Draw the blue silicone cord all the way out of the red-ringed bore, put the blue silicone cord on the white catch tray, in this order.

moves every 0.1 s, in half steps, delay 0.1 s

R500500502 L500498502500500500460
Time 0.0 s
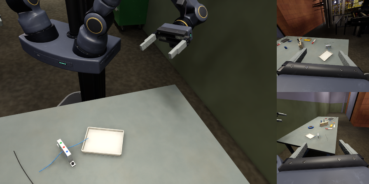C543 R381583403559525423421495438110e349511502 L524581383436527428433526570110e505515445

L492502498502500498460
L482510489504498494460
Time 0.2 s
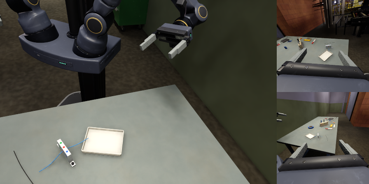C543 R381583403559525423421495438110e349511502 L523581382436528429433526570110e505515445

L465520477508496490500
L447530466515494485500
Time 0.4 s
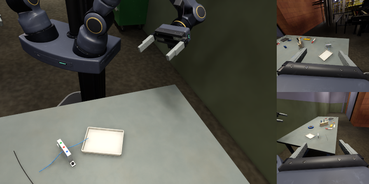C543 R381583403559525423421495438110e349511502 L519584379438533429433526570088e503514445

L432540455521494479460
L422548447523492475460
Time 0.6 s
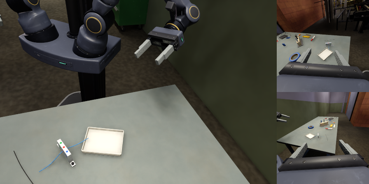C543 R381583403559525423421495438110e349511502 L512588374443543430434525570070e498512447

R498498502 L418552445525492475460
L418554445525492475500
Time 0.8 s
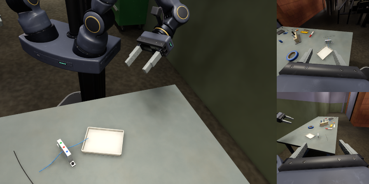C543 R381583403559525423421495438110e349511502 L505593369448551432434525570070e493510448

L420556445527492473500
L424556447527490473500
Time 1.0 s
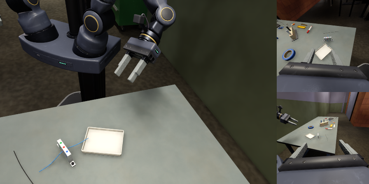C543 R381583403559525423421495438110e349511502 L497599363455563437434525571041e492510450

L432550451523492477500
L443542460517494481500
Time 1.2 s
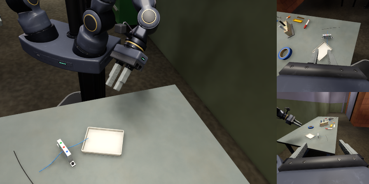C543 R381583403559525423421495438110e349511502 L488606357464573442434524572030e495510448

L455534466515494485500
L459532470513494484500
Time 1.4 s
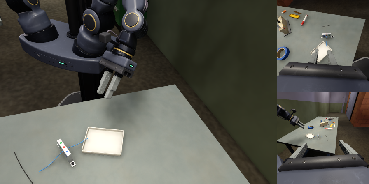C543 R381583403559525423421495438110e349511502 L483609353469578445434524571030e499512446

L461530471513494486500
L459532470513494486500
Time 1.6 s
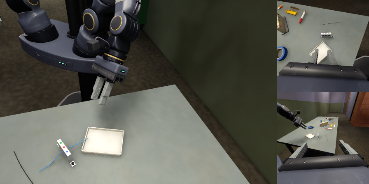C543 R381583403559525423421495438110e349511502 L480612351473581448434524571030e502514441

L461534469513494486500
L459538468515494485500
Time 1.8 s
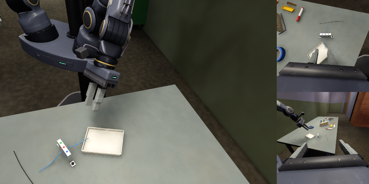C543 R381583403559525423421495438110e349511502 L476616347477584451434524571030e503516435

L455548464517494481500
L453556460519494479500
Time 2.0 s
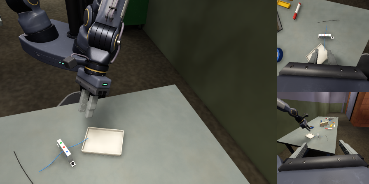C543 R381583403558525423421495439110e349511502 L471621343484588456434524572030e501519426

L461558463517492481500e439524408
L471552471515494483500e433522423
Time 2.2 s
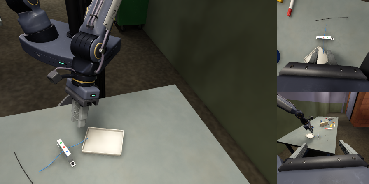C543 R381583403558525423421495439110e349511502 L467627339491592462434523572030e496521416

L483540481511496486500e442516448
L494528490506496492500e459512466
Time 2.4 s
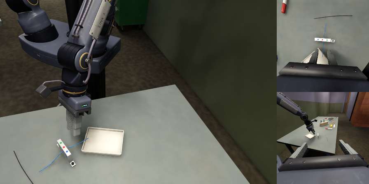C543 R381583403559525423421495439110e349511502 L465632337497594466434524572030e489523409

L500512498502498496500
hold
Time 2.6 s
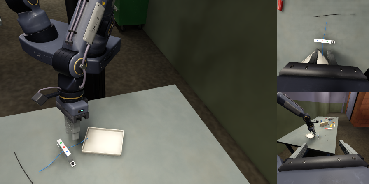C543 R381583403559525423421495438110e349511502 L465634336499594467434524571030e487524408

L500498502
hold
hold
